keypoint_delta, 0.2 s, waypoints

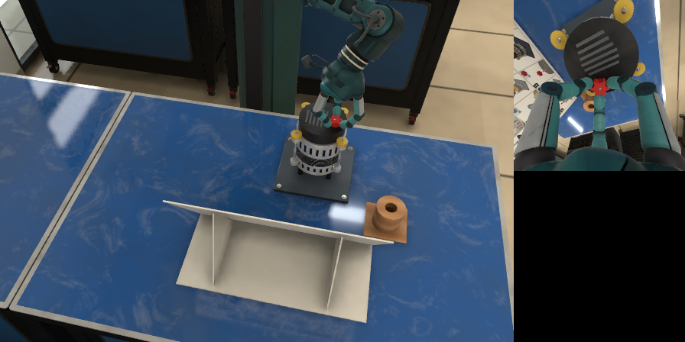R 173 769 770, 0 100 -1, 93 0 38, 24, tips 0 -20 151, 19 11 151, -16 9 151. Base. Camera 981, -1 78 63, 100 1 0

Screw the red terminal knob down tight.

R499499501513500508487500492t500505498i490495495m507496496 B500500500
